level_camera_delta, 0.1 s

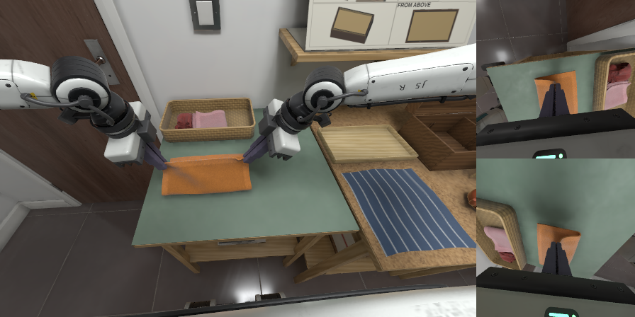R 29 387 327, -45 88 16, 4 19 -98, 2. L -209 385 302, 7 98 20, -10 -20 98, 3. Base. Head -5 50. Camera 1274, 0 77 64, 100 0 0

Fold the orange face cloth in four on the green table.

R496530534501500500498 L495531531501500500498 B500500500
